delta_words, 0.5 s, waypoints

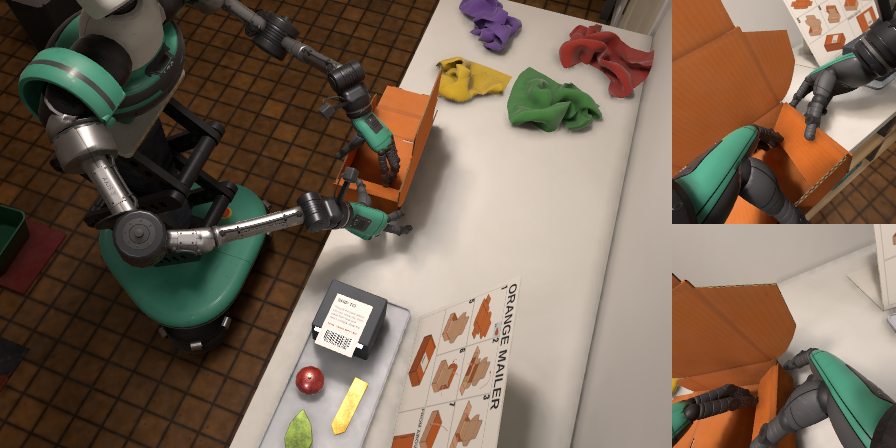R 102 1218 830, 27 54 80, 82 31 -49, 96, tips 23 -18 121, 20 100 126, 4 132 119, -11 53 124, -18 34 83. L 70 1220 922, -17 97 -19, -83 -4 55, 96, tips 18 23 118, 21 -106 124, 4 -107 125, -13 -107 122, -28 -104 102. Base. Camera 2073, 0 84 54, 100 0 0

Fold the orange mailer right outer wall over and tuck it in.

R down 10 tipnear 1 tipright 1t486504501i500500500m500500500r500499499l500500500 L left 8 down 20 near 15 tipnear 2 tipleft 1 close 6t501474509i500500500m500500500r500500500l500501500 B500500500
